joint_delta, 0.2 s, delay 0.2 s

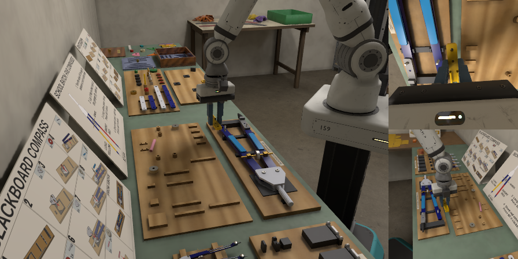R joints 54 29 123 1 28 76, 314 -351 71, 1 0 -100, 76 -65 0, 19. Torso joints 505. Base. Camera 1147 132 511, -74 -50 -44, -55 83 -1

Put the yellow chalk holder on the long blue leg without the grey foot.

R562487543492474440481 B500500500
